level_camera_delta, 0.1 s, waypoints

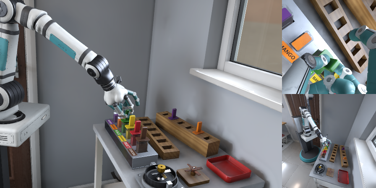R -27 422 1064, 49 83 26, 41 4 -91, 9, tips 0 -11 147, 62 -20 147, 7 10 147, -7 10 147, 20 7 93. Base. Camera 559, 2 30 95, 100 -8 0

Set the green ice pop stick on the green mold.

R499501499501500498491t500506497i500500500m496493496r504494496l500500501 B500500500
